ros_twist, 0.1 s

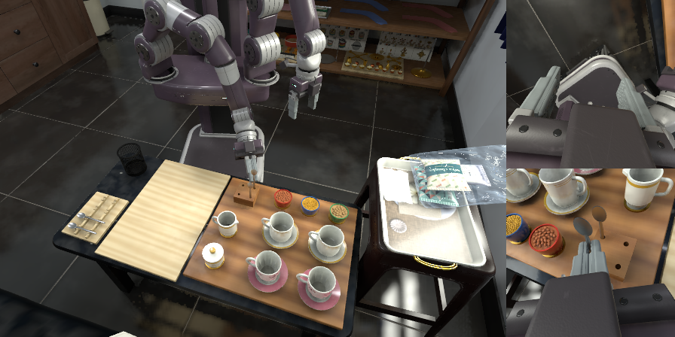R 425 178 85, 83 21 -53, 24 -97 0, 4. L 231 333 223, 0 0 -100, 65 -76 0, 78. Base. Camera 1073 222 822, -68 -5 -73, -6 100 -1

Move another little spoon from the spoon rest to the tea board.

right_twist: {linear: {x: -0.007, y: 0.003, z: -0.062}, angular: {x: 0.00, y: 0.00, z: 0.00}}
right_gripper: {position: 0.000}
left_twist: {linear: {x: 0.000, y: 0.000, z: 0.000}, angular: {x: 0.00, y: 0.00, z: 0.00}}
left_gripper: {position: 0.078}
cmd_vel: {linear: {x: 0.000, y: 0.000}, angular: {z: 0.00}}
